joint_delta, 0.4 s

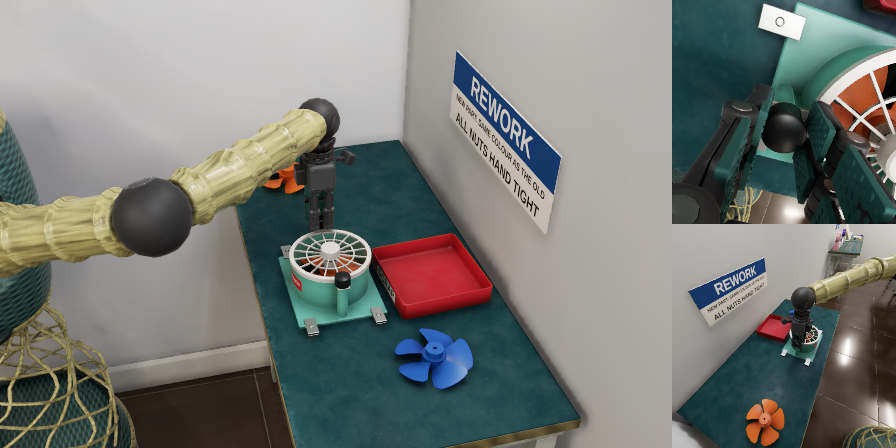R joints 126 46 57 99 -67 -81 -129, 756 -269 112, 0 0 -100, -12 -99 0, 28. Torso joints 463. Camera 318 -1510 1025, 29 76 -58, 93 -36 0

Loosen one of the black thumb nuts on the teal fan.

R492502509500492492403511
